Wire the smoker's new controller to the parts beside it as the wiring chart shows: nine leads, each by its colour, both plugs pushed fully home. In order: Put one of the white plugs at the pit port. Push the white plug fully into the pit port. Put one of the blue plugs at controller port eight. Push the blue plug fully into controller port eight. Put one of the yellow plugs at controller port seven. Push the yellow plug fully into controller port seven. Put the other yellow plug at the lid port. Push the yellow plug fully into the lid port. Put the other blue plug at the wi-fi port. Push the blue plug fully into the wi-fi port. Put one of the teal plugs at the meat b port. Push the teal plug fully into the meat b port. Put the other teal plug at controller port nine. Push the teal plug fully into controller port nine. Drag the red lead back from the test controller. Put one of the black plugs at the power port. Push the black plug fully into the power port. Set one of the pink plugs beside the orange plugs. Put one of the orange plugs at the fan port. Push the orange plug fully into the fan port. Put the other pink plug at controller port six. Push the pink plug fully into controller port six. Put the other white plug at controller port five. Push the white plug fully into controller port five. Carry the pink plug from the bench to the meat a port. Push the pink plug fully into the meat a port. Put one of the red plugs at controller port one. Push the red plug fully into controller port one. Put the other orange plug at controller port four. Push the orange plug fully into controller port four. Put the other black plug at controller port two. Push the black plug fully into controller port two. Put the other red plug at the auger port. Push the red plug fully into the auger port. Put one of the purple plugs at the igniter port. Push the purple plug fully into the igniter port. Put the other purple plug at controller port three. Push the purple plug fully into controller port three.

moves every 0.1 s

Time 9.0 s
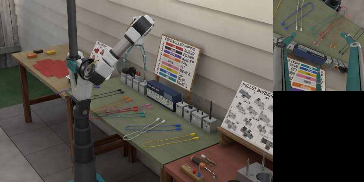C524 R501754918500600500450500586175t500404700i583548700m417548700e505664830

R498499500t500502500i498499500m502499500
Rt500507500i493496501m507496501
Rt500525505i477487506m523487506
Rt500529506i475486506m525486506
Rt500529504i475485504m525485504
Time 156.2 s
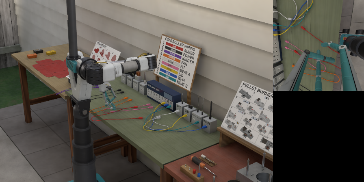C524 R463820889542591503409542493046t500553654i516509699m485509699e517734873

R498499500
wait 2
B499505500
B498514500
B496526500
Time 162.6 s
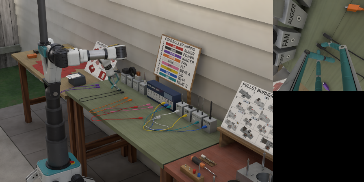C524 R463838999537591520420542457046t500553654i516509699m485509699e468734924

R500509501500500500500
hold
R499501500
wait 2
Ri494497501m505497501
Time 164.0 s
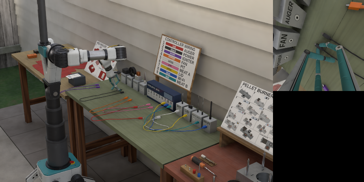C524 R463840999537591520420542457037t500553654i510503701m490503701e468735924

Ri483501495m517501495
hold
hold
R497490500
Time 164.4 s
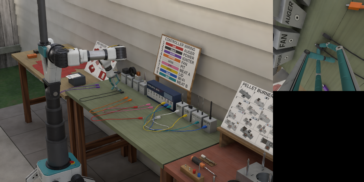C524 R463840999537591520420542457038t500553654i510505701m490505701e468735924

R495480499500499500500
R493466500500498500500e502478495
R491457505500497500500
R489456520500497500500
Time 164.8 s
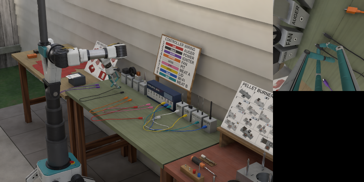C524 R462832999537591521421542456038t500553654i510505701m490506701e468730923

R489462538500497500500
R490476554500497500500
R491489564500497500500
R493502567500496500500
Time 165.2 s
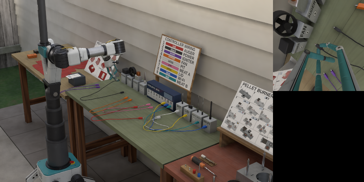C524 R459823999536591522422542453038t500553654i510506701m490506701e464728933

R495510565
R501518552501496499500
R506524536501496499500
R511521522
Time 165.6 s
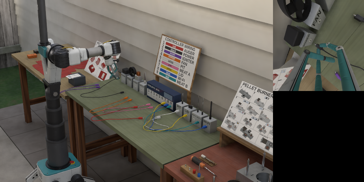C524 R459827999535591523424542450038t500553654i510506701m490506701e456734946

R512514514
R509506508
hold
hold
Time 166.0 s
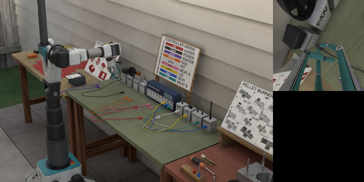C524 R462831999535591524425542449038t500553654i510506701m490506701e455737948

hold
R499499500
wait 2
R502499501
R504499502500500501500
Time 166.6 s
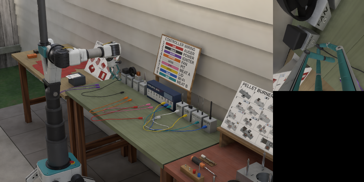C524 R463831999535591524425543449038t500553654i510506701m490506701e455737947

R506499504
R506498505
R506498505
R505497506
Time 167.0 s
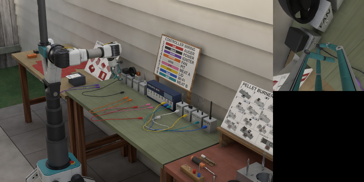C524 R465831999534591524425542449038t500553654i510506701m490506701e455738948

R506497505
R507497506
R507498505500500499500
R507498505
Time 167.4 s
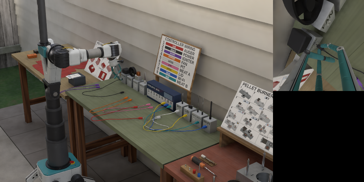C524 R466830999534591524425541449042t500553654i510511701m490510702e454738949

hold
hold
R501500501
R499501499
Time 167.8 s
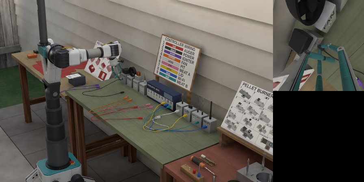C524 R467830999534591524425541449043t500553654i510512702m490511702e454738949

R499501498
hold
hold
R500500500
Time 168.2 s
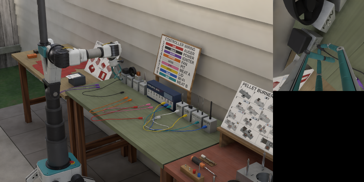C524 R466831999534591524425542449042t500553654i510510701m489510702e454738949

hold
hold
Ri507504500m493504500
Ri506504500m494504500
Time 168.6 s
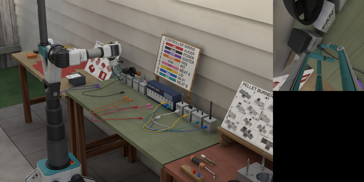C524 R467831999534591524425542449045t500553654i512512701m487511701e454738949

Rm494503500
Ri504501500m496501500
Ri502498499m499498499
Ri501497499
Ri500497499m500498499
hold
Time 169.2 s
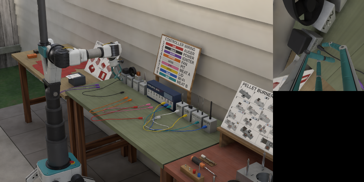C524 R467831999535591524425542449049t500553654i517510700m483511700e454738949

Ri500499499m500499499
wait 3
R493500497
R487501493
R484502491
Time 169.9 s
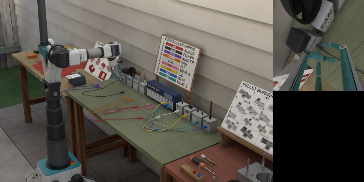C524 R465831999535591524425542449049t500553654i517510699m483510700e455738948

R485503492
R489502495
hold
hold
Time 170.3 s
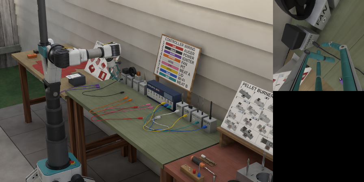C524 R462832999535591524425542449049t500553654i517510699m483510700e455738947

hold
hold
Ri486492498m514492498
hold
hold
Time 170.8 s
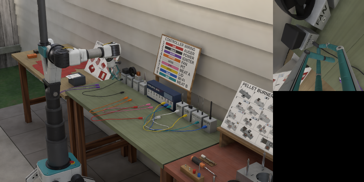C524 R462832999535591524425542449032t500553654i506504698m494504698e455738947

Ri494496499m505497499
Ri492495499m507495499
Ri490493498m510494498
Ri488492496m512493496
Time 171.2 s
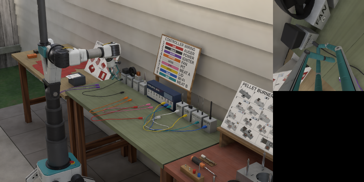C524 R461832999534591524425542449030t500553654i505502700m494502700e455738947

Ri486492493m515493493
Ri485492492m516493492
Ri485494492m516495492
R501499501
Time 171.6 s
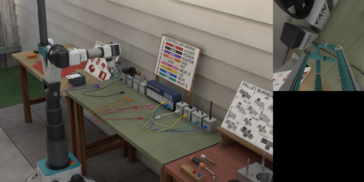C524 R461832999534591524425542449030t500553654i506501699m495501699e455738947

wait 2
R503498502
R505497503e498497503
R508496505
R509496506
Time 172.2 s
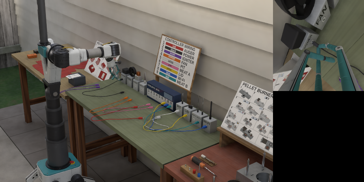C524 R462832999534591524425541449031t500553654i506504699m495503699e455737948

R510496507
R511497507
Ri496494498m503494498
R509499505i493488497m504489497
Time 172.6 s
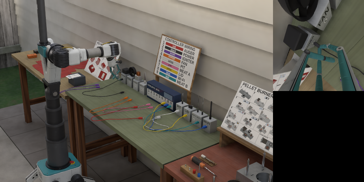C524 R463831999534591523425541448036t500553654i506509699m495508699e454737948

Ri490481495m507482495
R506500503i489475493m510476493
R502501501i489472491m511473491
R498503498i487473488m513474489
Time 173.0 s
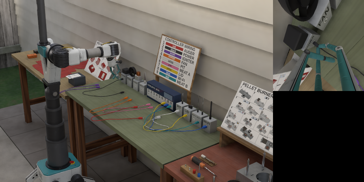C524 R463831999533591523425541448031t500553654i506502699m494500699e454737949

R500502498
R502500500
hold
hold
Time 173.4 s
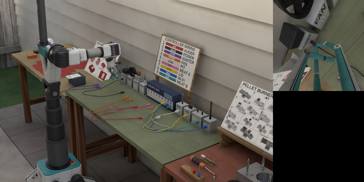C524 R461832999534591523425541448037t500553654i507491696m494491696e455737948

hold
Ri515509502m485509502
hold
Rm485508502
Ri510508502m489509502
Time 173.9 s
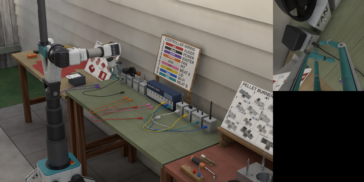C524 R463832999534591524425542449049t500553654i520499698m481499698e455737948

Ri499507501m500507501
Ri495506501m505506501
Ri493504500m507503500
Ri495502500m504502500
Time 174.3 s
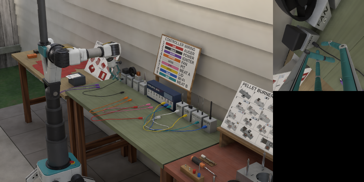C524 R463832999535591524425542449048t500553654i518507699m483507699e455737948

hold
Rm501501500
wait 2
R496490498
R494482494
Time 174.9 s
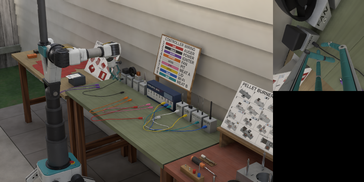C524 R463832999535591524425542449046t500553654i515508699m484509699e455737948

R496473483500501499500
R501470470499502499500
R511475454499504500500
R520483443499505500500
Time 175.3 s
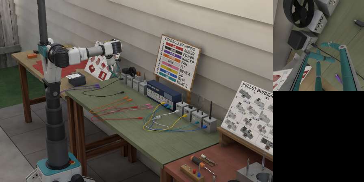C524 R463823999536590523425543450046t500553654i515508699m484509699e459730941

R526491436499505500500
R529496433500505500500
R530498432500505500500
R530499432500505500500e520492437
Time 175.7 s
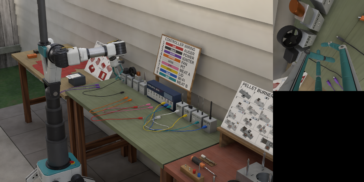C524 R472822999537590522422543454046t500553654i515508699m484509699e468727923

R531499432499505500500e516492438
R530500432499505500500e513494437
R530500432499505500500
R530499432499505500500
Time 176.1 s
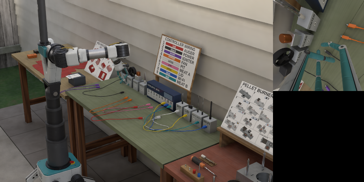C524 R482822999538590520420543459046t500553654i515508699m484509699e473725903

R531499432499505500500
R531500432499505500500
R531500433500505500500e495496434
R530500433500505500500
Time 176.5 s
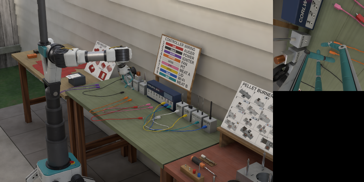C524 R493822977539590517418543463046t500553654i515508699m484509699e473725882

R530499432500506500500
R530500433499505500500
R530503433499505500500e483505439
R529507437499505500500e482506445
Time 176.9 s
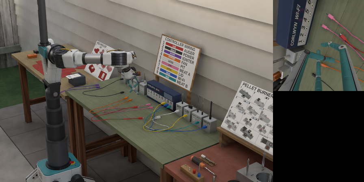C524 R503822956540591515416542467046t500553654i515508699m484509699e469725862

R527514450e486509460
R524521465e491511476
R519522482e497510491
R514519493
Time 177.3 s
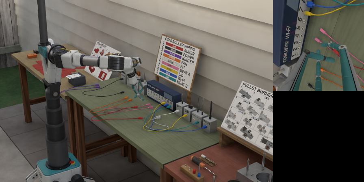C524 R511828943540591514415542470046t500553654i515508699m484509699e466727853

R508512499
hold
hold
hold
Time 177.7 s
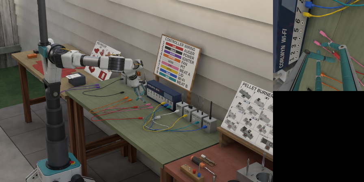C524 R514831942540591513415542470046t500553654i515508699m484509699e467728854

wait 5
R498498501
hold
hold
R507501504
R515505507501500500500
R519514508
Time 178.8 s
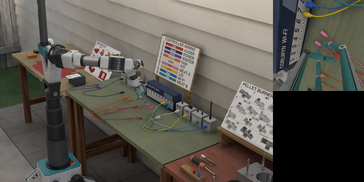C524 R515832943540591514415542470046t500553654i515508699m484509699e467729855

R516521507501499500500
R510521505
R504516503
hold
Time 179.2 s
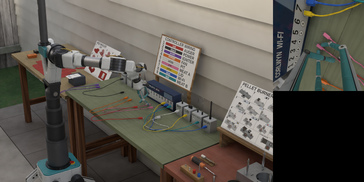C524 R520838945540591514415542469046t500553654i515508699m484509699e468732858

R499503501
hold
hold
hold
Ri494497501m505497501
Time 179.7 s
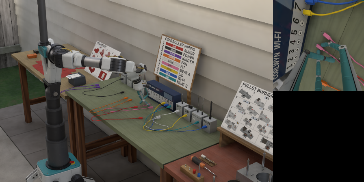C524 R520839945540591515415542469046t500553654i515508699m484509699e468733858

hold
Ri494497501m506497501
Ri493496499m508496499
Ri491496498m509497499
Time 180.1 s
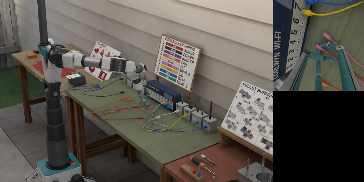C524 R520839945540591515415543469039t500553654i511505701m489505701e469733858

Ri488496497m510497498
Ri486497496m513497497
Ri485499495m515498495
Ri484500495m516500495
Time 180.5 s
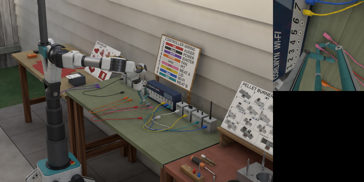C524 R520839945540591515415543469037t500553654i510503701m489504702e468733858

Ri483501495m516501495
hold
hold
R497491500
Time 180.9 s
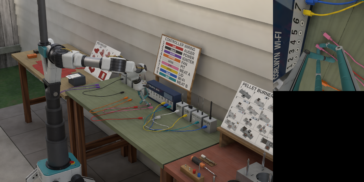C524 R520839945540590515415543469038t500553654i509505701m489506702e468732858

R495481500e498491495
R491468502500496500500
R486459507500493500500
R478460519500489500500
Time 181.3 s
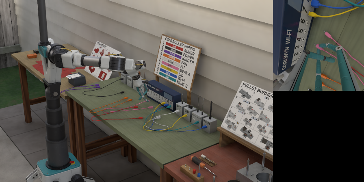C524 R518830946539590517416543466038t500553654i509505701m489507702e468729856

R470465533500488500500
R463477546499487500500e507491521
R461487553499487500500e511492534
R459495556499487500500e512495540
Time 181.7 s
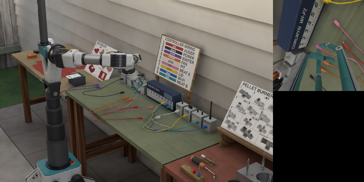C524 R507823960537591521422542454038t500553654i509505701m489507702e469725861

R459498557500487500500e511498542
R458499557500487500500e510501543
R459499557500487500500e508501543
R460502557500487500500e507503546
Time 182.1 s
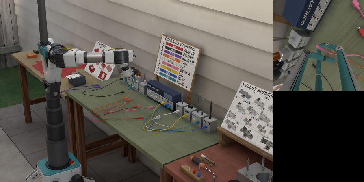C524 R494823978534591526429542444038t500553654i509505701m489507702e472724875

R461507556501487500500e506505547
R467519550501487500500
R474529541501488500500
R484537527500489500500
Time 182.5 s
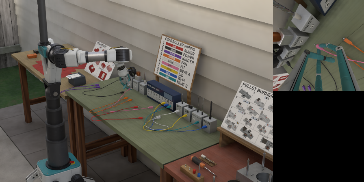C524 R485829993530591530437542435038t500553654i509505701m489507702e474727889

R492536516500491500500
R496529507
R498520502
R499511501
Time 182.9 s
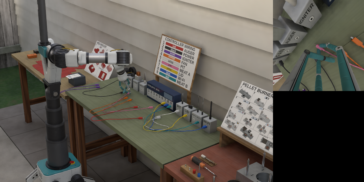C524 R483839996528591532441542431038t500553654i509505701m489507702e474733894

hold
hold
hold
Ri507504500m496502500
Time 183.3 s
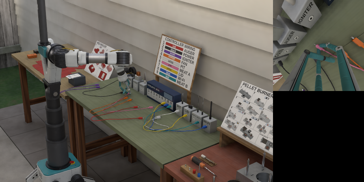C524 R483839996528591532441542431038t500553654i509505701m489507701e474734894

Ri506504499m494503500
Ri506503499m493504500
Ri503501500m495503501
Ri499499501m496503502
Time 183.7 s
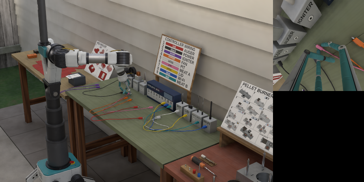C524 R484840996528591532441542431046t500553654i516509700m485509701e474734894

Rm501502502
Ri497499501m504500502
Rm506500501
Rm506500501
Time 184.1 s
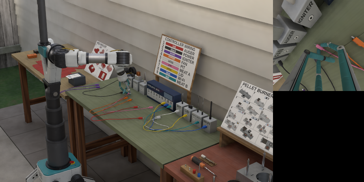C524 R483839996527591532441542431042t500553654i513508702m489507702e474734894

Rm504501500
Ri499500499m501502499
Ri498499499m498504499
Ri498499499m496505499
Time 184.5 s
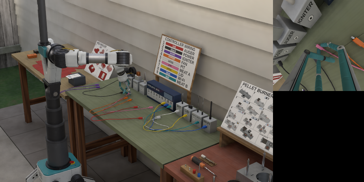C524 R483840996528591532441542431041t500553654i513507701m489507701e474734894

Ri498499499m496505499
Rm495505500
Ri499500500m495504501
Ri501501501m496501503
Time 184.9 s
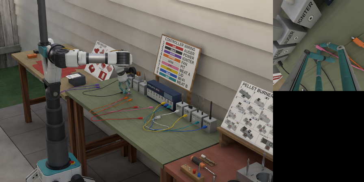C524 R484839996528591532441542431043t500553654i512507701m486510700e474734894

Ri506503499m494504502
Ri505503499m492505501
Rm494504500
Rm495504499
